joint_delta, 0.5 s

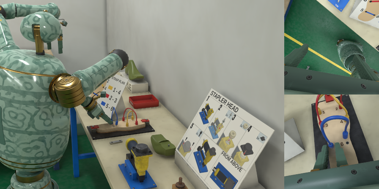R joints 116 -10 -129 117 -149 102 -55, 428 -31 47, 63 -27 -73, -39 -92 0, 18. L joints 11 131 5 103 163 -103 46, 404 428 332, 0 0 -100, 0 -100 0, 110. Torso joints 261. Base. Camera -658 -1495 861, 62 70 -35, 75 -66 1

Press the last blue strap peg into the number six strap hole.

R489607586529597424431506 B500500500
